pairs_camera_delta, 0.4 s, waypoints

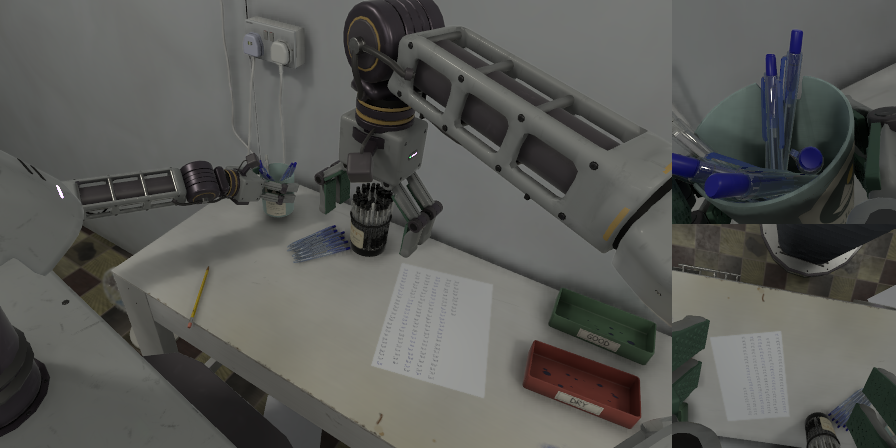R 47 0 601, -4 78 63, -77 -42 48, 112. L -139 -99 1194, 67 -4 74, 66 49 -57, 82. Camera 770, 4 -78 -63

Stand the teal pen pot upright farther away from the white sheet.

R: position x=+0 y=+0 z=+0 rotation rx=+0.1 ry=+0.0 rz=+0.0 | L: position x=-33 y=-21 z=+40 rotation rx=-0.2 ry=-0.7 rz=+0.1 grip=-4
